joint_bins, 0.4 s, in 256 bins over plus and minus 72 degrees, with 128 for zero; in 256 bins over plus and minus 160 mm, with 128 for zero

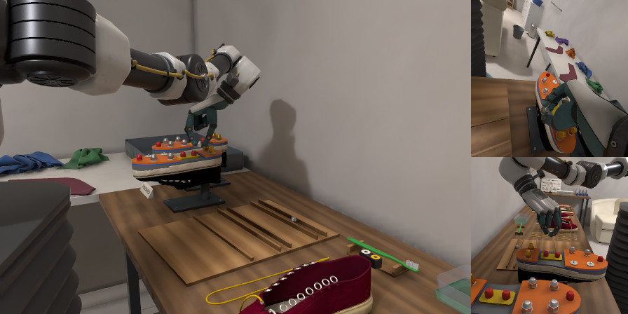R joints 74 25 31 52 -113 -83, 573 -362 205, -11 12 -99, 22 97 9, 11, tips 15 32 125, 24 59 126, 7 57 125, -10 43 56, -22 42 50. Torso joints 340. Base. Camera -496 -360 418, 97 -9 -24, -10 -100 -1

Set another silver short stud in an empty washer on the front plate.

130 109 130 116 128 118 0 128 128 128 128 128 128 128 128 128 128 128 128 128 128 128 128 128 128 128
